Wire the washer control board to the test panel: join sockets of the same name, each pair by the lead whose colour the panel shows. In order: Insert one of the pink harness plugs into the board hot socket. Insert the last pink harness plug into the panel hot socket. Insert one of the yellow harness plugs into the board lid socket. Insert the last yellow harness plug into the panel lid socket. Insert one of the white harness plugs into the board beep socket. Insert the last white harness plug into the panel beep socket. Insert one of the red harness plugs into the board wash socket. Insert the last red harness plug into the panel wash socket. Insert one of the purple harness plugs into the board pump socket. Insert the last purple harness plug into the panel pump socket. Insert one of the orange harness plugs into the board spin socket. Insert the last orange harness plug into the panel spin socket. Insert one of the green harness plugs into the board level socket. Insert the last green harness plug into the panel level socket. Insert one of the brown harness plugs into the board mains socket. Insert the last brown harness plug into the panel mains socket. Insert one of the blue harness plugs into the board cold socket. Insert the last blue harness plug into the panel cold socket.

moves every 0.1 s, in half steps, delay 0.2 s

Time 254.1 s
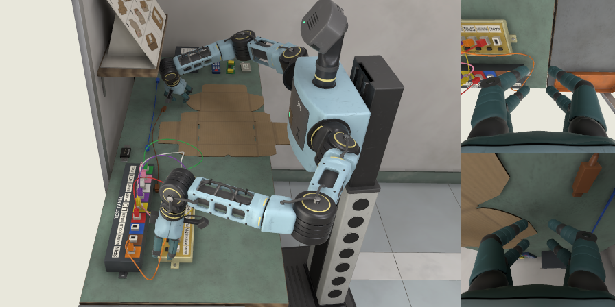C539 R455781682514585550404500528029t519477631i519523631m481523631r481477631e520714669 L466744449481598501502501400029t518523631i519478631m481478631r481522631e552694434

L515504438498500496500
hold
L504502488
hold
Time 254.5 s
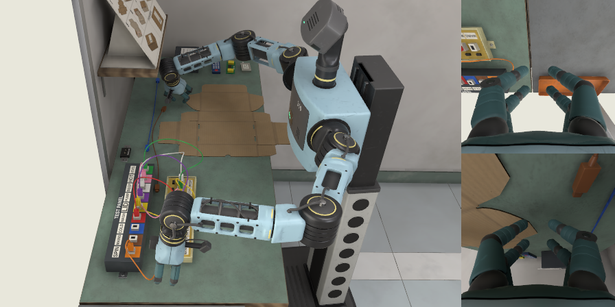C539 R455781682514585550404500528029t519477631i519523631m481523631r481477631e520714669 L469745433484599500502501400029t518523631i519478631m481478631r481522631e555695433

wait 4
L502500502
L502500504
hold
hold
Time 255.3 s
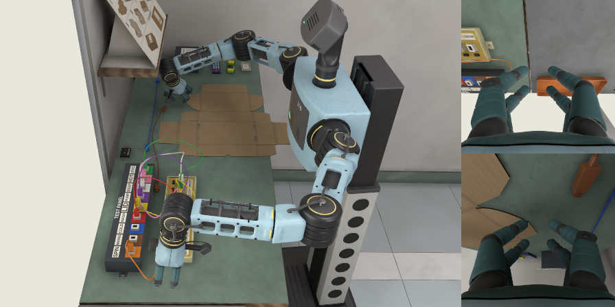C539 R455781682514585550404500528029t519477631i519523631m481523631r481477631e520714669 L469745432485599500502500400029t518523631i519478631m481478631r481522631e555695433

hold
L502502500
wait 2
R488506500t500502499i500497499m500496499r500503499
R470510500t500507498i500489497m500489497r500511497
R450514499t500502500i500495499m500495499r500505499
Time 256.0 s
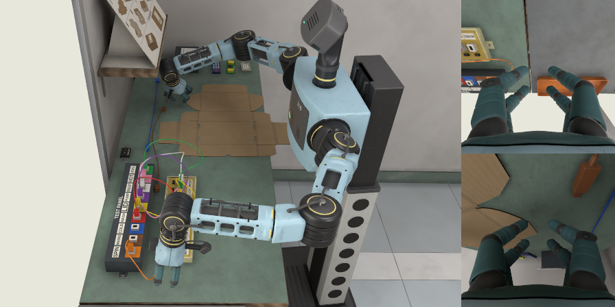C539 R455781682514585550404500528029t519477631i519523631m481523631r481477631e520714669 L469745433485599500502500400029t518523631i519478631m481478631r481522631e555695433

R440516497t500507499i500489497m500489497r500512497
R440518491t500497502i500505502m500506502r500495502
R448516483t500497501
R462514471m500508502
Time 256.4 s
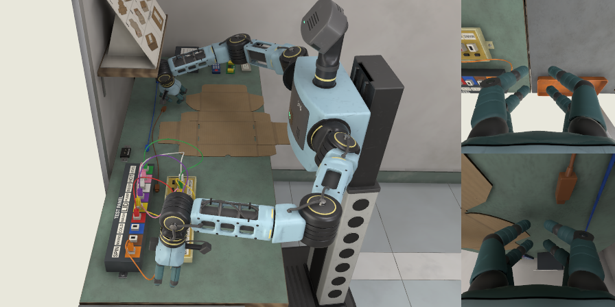C539 R448783682515585550404500528015t519483630i519514629m481514629r481486629e512717661 L469745433485599500502500400029t518523631i519478631m481478631r481522631e555695433

R474510466
R485508464
R490504468t500506500i500495500m500494500r500505500
R494506478t500510500m500490500
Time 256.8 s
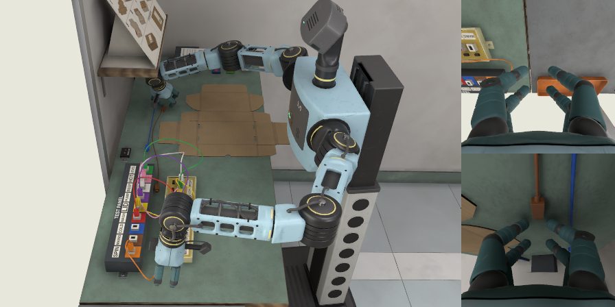C539 R442785679515585550404500528025t519479631i519521631m481521631r481479631e508718655 L469745433485599500502500400029t518523631i519478631m481478631r481522631e555695433

Rt500505500m500495500r500505500
Rt500505500i500495500m500495500r500505500
Rt500504500i500495500m500497500r500505500
Ri500495500r500505500
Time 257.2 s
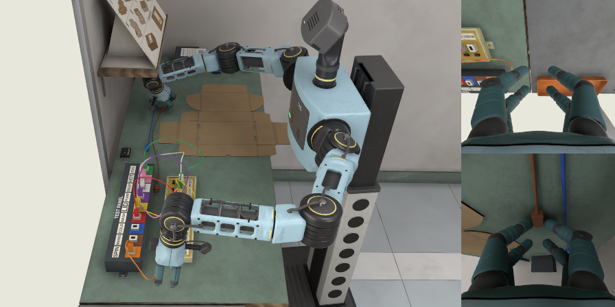C539 R440785675514585550404500528016t518485631i519517631m481515631r481483631e506719653 L469745433485599500502500400029t518523631i519478631m481478631r481522631e555695433

Rt500504498i500494498m500495498r500506498
Rt500512494i500481491m500483492r500517492
Rt500517491i500471485m500475486r500525486
Rt500514493i500474487m500481489r500518489
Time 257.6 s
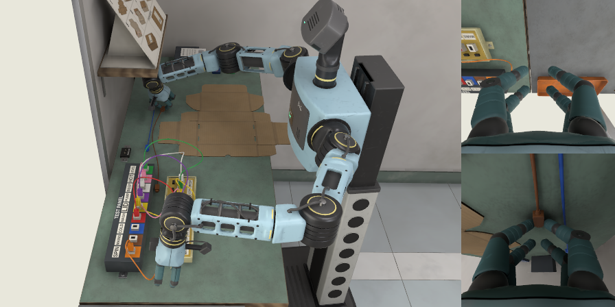C539 R440785675514585550404499528011t518488631i519516631m481510630r481490630e506719653 L469745433485599500502500400029t518523631i519478631m481478631r481522631e555695433

hold
Ri500474487m500483490r500517490
Rt500515494i500473487m500482490
R506506500t500515493i500472486m500481489r500518489
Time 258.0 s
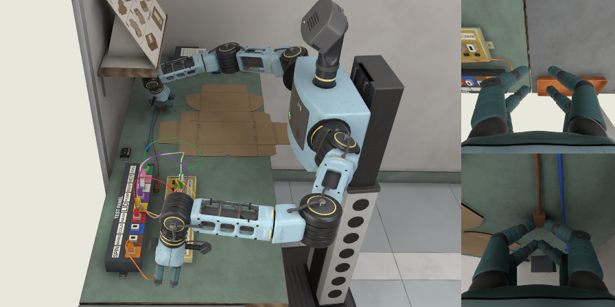C539 R440785675514585550404499528009t518490630i519515631m481505628r481495628e506719653 L469745433485599500502500400029t518523631i519478631m481478631r481522631e555695433

R510504504
R518502508i500473486m500482490r500517490
R532500520t500514494i500474487m500483491r500517491
R544496533500498498500r500516491
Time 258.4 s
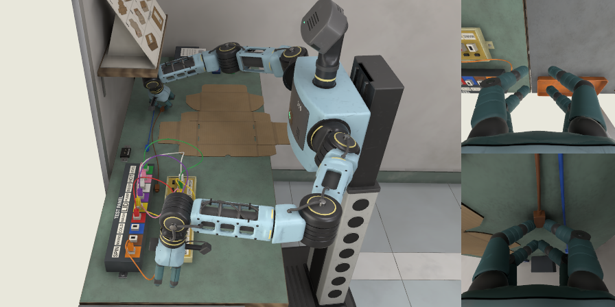C539 R440785675514585550404499528009t518490630i519515631m481505628r481495628e507719654 L469745432485599500502500400029t518523631i519478631m481478631r481522631e555695433

R553492551500494498500t500511495i500478490m500487493r500513493
R561486571498486500500t500506498i500486495m500494498r500505498
R567482599498476500500t500504499i500489496m500497499r500503499
R568476625496468500500r500503499
